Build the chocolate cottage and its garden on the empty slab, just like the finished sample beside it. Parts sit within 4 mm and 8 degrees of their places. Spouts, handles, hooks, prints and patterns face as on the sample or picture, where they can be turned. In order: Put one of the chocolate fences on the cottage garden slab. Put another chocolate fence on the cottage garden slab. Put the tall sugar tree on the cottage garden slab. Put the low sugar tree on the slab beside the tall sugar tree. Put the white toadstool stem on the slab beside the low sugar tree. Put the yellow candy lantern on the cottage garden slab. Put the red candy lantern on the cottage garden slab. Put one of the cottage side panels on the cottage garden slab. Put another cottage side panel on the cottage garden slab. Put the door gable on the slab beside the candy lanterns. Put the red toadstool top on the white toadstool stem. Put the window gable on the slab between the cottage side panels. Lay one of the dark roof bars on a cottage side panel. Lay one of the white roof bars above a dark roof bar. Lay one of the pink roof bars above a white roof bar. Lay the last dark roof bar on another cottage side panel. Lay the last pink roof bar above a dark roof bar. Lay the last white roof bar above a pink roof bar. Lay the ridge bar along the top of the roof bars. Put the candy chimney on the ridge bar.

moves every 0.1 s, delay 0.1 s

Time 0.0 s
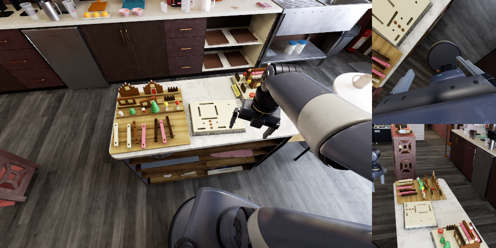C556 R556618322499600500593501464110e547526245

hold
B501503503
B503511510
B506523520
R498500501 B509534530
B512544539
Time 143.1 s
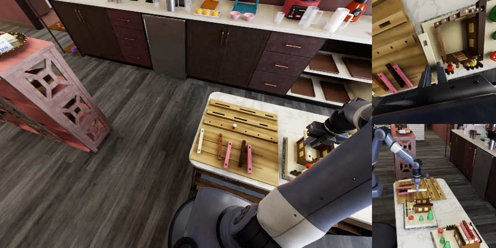C556 R641649323499600501594501465016e589544278

R554495493
R551503493500501499500
R539514494
R525521496
R511518498
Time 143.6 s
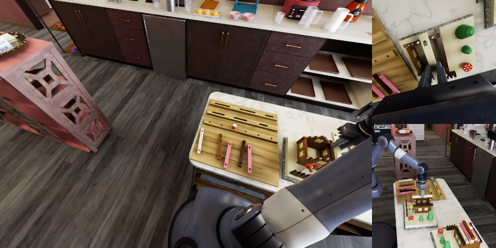C556 R666651320500600501593501463016e603555280

R503511499
R500504500
hold
hold
hold
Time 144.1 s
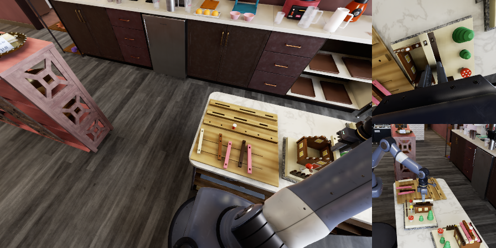C556 R668655320500600501593500463016e605557280

R499499499
hold
R498499499
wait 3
R498502500
R497504500
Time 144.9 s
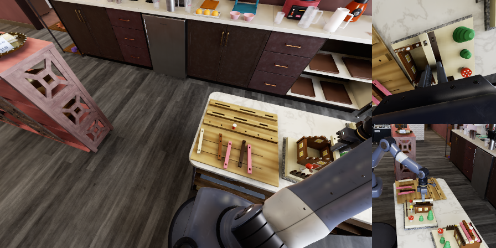C556 R668655320500600501593500463016e605556281

R497506500
R498506500
R499507499
R499507499
R499506500
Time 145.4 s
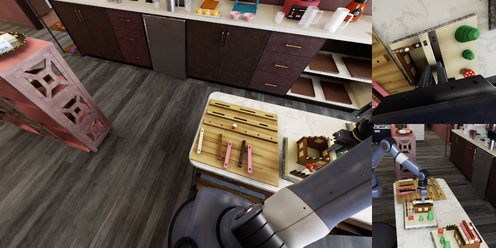C556 R667660320500600501593500463016e605558281

R499504500
R499502499
hold
hold
hold
R500500500500500500510
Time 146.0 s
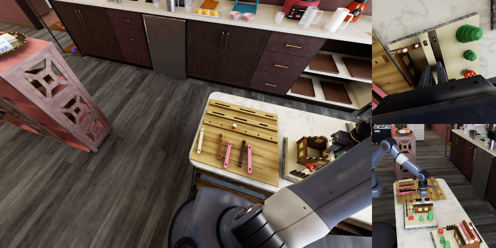C556 R667661320500600501593500463016e606558281

hold
hold
hold
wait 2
R498492499
R494485500500500500506
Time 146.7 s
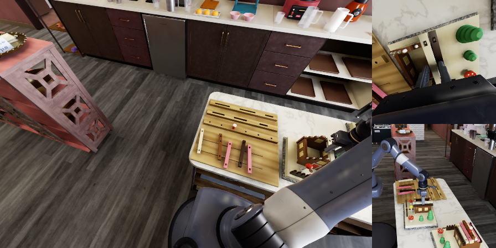C556 R667660320500600501593500463026e605558281

R478483501
R461486502
R449493503
R445501503
R443506503500499501500
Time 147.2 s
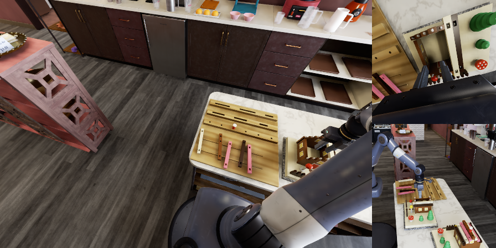C556 R647655322500600501593500463032e592546280

R444507503
R445508502500499500500
R444509502
R444509503500499501500
R445509504
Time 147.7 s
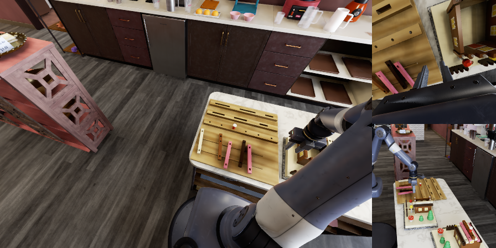C556 R616660324500600500593500464032e578539281

R444509503500499500500
R445508503
R445509503501499501500
R446509503
R445510503500499501500
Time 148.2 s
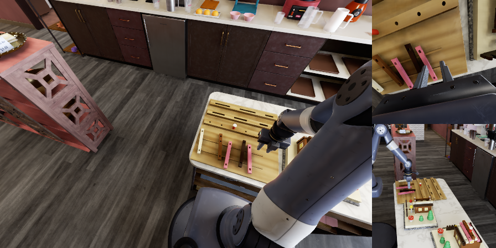C556 R586665326500600501594500466032e566536283

R446511503
R447514503500499500500
R449516503
R461518503
R473518502
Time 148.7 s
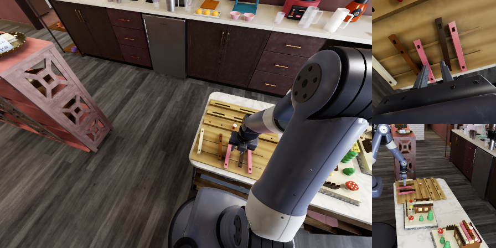C556 R559673327501600500594499467032e554539291

R485515501
R495509500
hold
hold
hold
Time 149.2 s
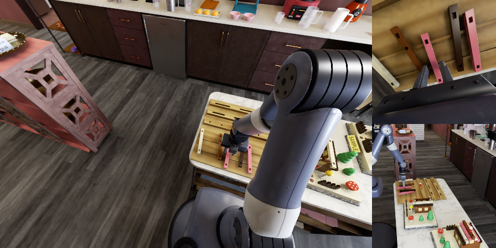C556 R555678328500600500594500467032e552541295

hold
hold
R501500500
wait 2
R501500499
hold
R501501499
R500506499
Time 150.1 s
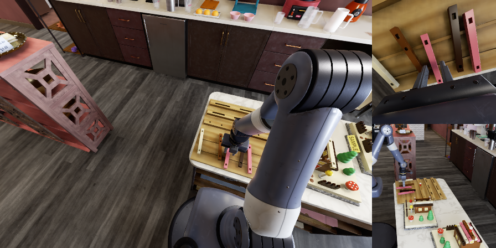C556 R555678328500600500594500467032e552542296

R500511499
R500513500
R501511499500499500480
R501507499
R500503499
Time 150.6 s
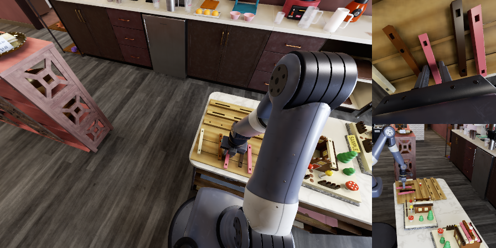C556 R555684328500600500595500468018e553546301

hold
hold
hold
R503493499
R508485499
R522479498
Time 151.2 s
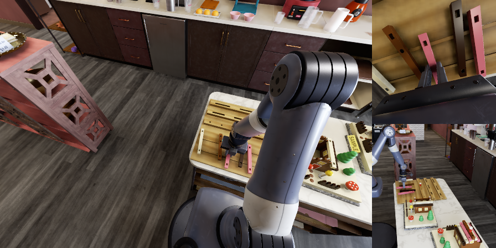C556 R557682328500600500595500468016e553544298

R536476498500501500500
R546476497
R551478496500501500500
R552481496
R554482497500501500500
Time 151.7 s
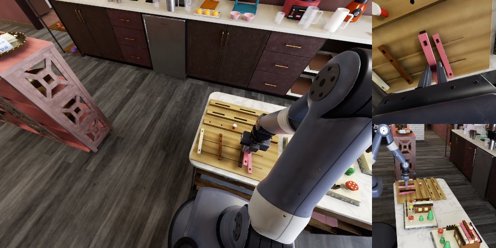C556 R581669326499600501594501466016e565538287

R553483497
R554482497500501499500
R554482497
R554483497
R553483497500501499500
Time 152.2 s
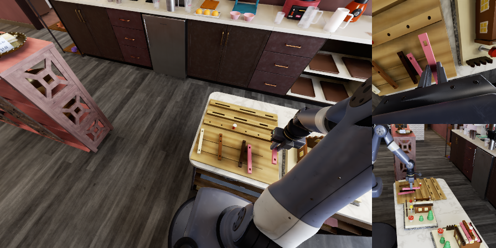C556 R610660325499600501594501465016e575538280

R553483497
R553483497500501500500
R554483497500501500500
R553484496
R553485496500501499500
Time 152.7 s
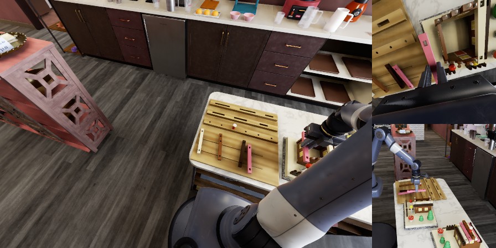C556 R639651323499600501593501464016e587543278

R554489497
R551495497500501500500
R540504497
R527511498
R512510500
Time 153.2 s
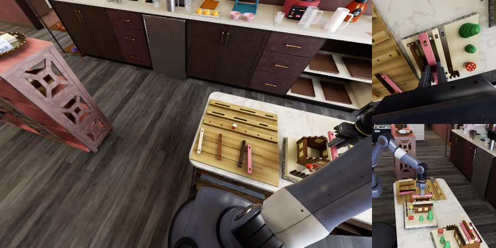C556 R663650322499600501593501463016e601553280

R504506500
R500502499500500499500
R499500499
hold
hold
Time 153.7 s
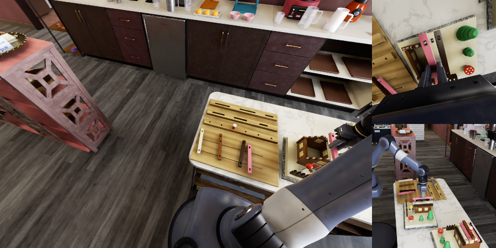C556 R664652322500600501593501463016e602554280

hold
hold
R498499499
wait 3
R498502500
R497504500
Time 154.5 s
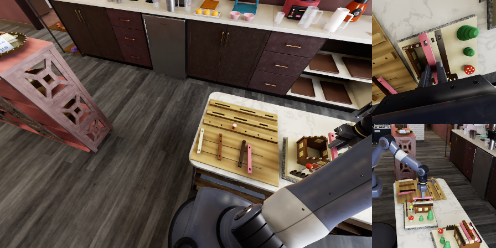C556 R664652322500600501593501463016e601554281

R497506500
R499506499
R499507499
R499507499
R499506500
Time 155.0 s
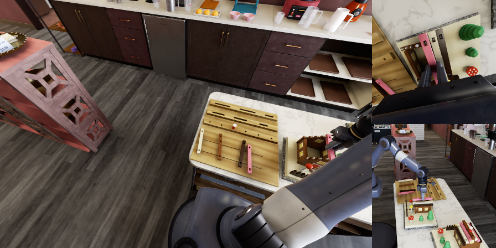C556 R663656322500600501593501463016e602555281

R499505500
hold
hold
R500501499500500500510
hold
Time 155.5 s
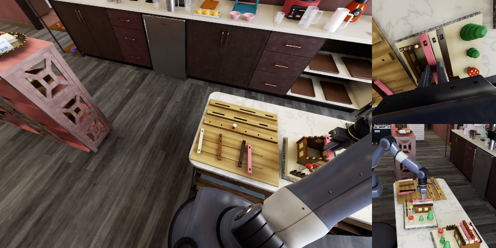C556 R663657322500600501593500463017e603555282

hold
R499499500
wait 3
R499491499
R495483499500500500504
R480481500
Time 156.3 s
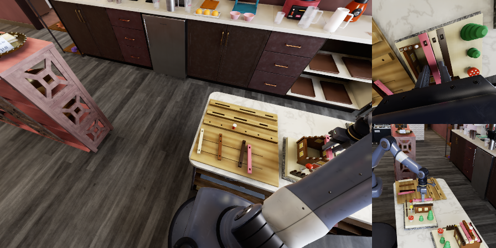C556 R663655322500600501593500463026e601554281

R463486501
R451495502
R445504502
R445511501500499500500
R446514501
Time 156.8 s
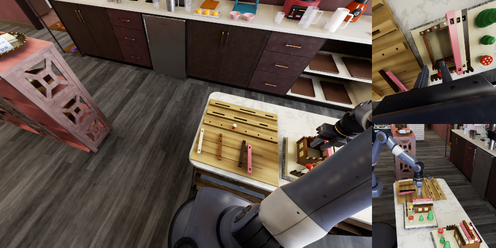C556 R640653323500600501593500463030e587543279

R446515502
R445515502
R446515501500499501500
R446516501
R447516502
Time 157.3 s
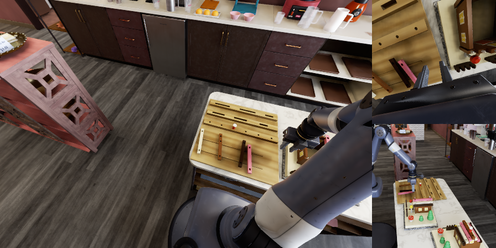C556 R610662324500600500593500464030e575539282

R447516502
R447517501500499501500
R449518501
R454520501
R462519501501499500500
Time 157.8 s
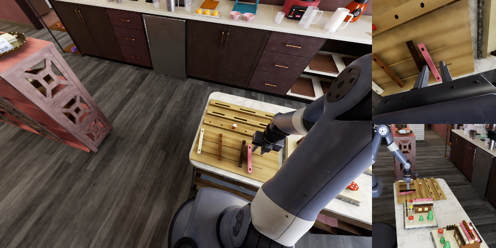C556 R582672326500600500594500465030e565539289

R476516501
R488512500
R496506500500500501500
R499502499
hold
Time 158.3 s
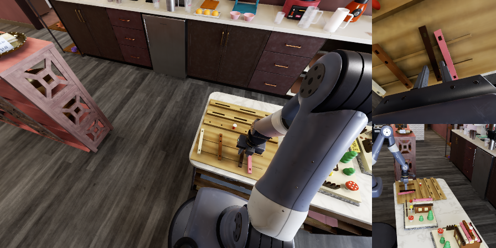C556 R573678326500600500594500465030e563542294

hold
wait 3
R501500500
hold
hold
hold
